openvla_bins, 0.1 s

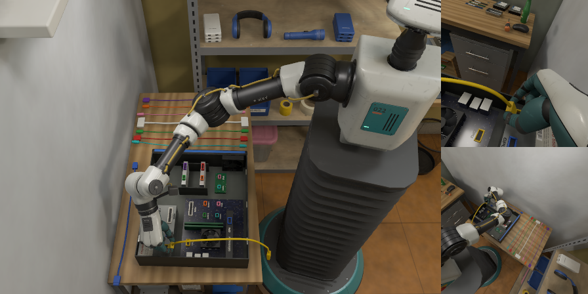R -156 305 1154, 39 59 71, -9 79 -61, 6, tips 16 32 124, 15 61 125, 7 45 63, -10 43 56, -22 42 50. Base. Camera 1215, 0 -59 -81

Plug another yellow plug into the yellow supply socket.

127 128 128 128 128 128 0 128 128 128 128 128 128 128 128 128 128 128 128 128 128 128 128 128 128
